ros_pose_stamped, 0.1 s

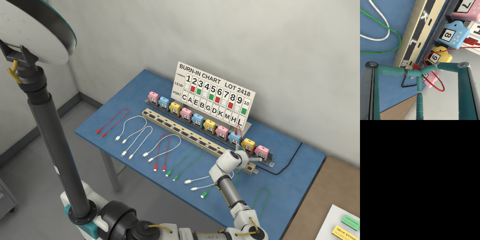R 760 -240 836, 70 -5 -72, 71 -7 70, 0, tips 0 -3 165, 7 3 168, -7 3 167. Base. Camera -230 -603 2300, 51 41 -75, 58 -81 -4
pose: {position: {x: 0.7601, y: -0.2395, z: 0.8357}, orientation: {x: 0.685, y: 0.623, z: 0.259, w: 0.275}}
gripper: {position: 0.0000}
thumb: {thumb_x: 0.0000, thumb_y: -0.0025, thumb_z: 0.1645}
index: {index_x: 0.0070, index_y: 0.0028, index_z: 0.1677}
middle: {middle_x: -0.0073, middle_y: 0.0033, middle_z: 0.1674}
base: {forward: 0.0000, left: 0.0000, turn_left: 0.000}

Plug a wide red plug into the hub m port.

pose: {position: {x: 0.7599, y: -0.2398, z: 0.8303}, orientation: {x: 0.696, y: 0.610, z: 0.263, w: 0.272}}
gripper: {position: 0.0005}
thumb: {thumb_x: 0.0000, thumb_y: 0.0024, thumb_z: 0.1620}
index: {index_x: -0.0038, index_y: -0.0023, index_z: 0.1612}
middle: {middle_x: 0.0037, middle_y: -0.0016, middle_z: 0.1611}
base: {forward: 0.0000, left: -0.0001, turn_left: 0.000}
